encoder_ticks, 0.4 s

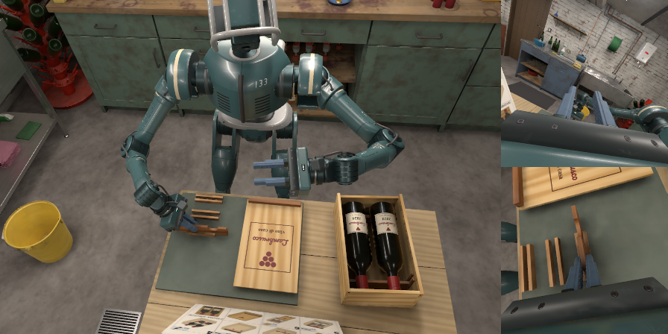R joints 38 34 -33 97 -104 91 -51, 470 -132 48, 0 55 -84, 100 0 0, 8. L joints 70 48 -44 95 -41 52 -35, 505 100 415, 15 -99 0, -96 -14 24, 32. Torso joints 330. Base. Camera 1056 194 1158, -60 -12 -79, -13 99 -5
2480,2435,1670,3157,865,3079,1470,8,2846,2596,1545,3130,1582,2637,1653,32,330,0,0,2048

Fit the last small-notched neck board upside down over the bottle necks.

2498,2434,1677,3167,874,3100,1488,0,2847,2597,1545,3130,1582,2637,1654,32,330,0,0,2048
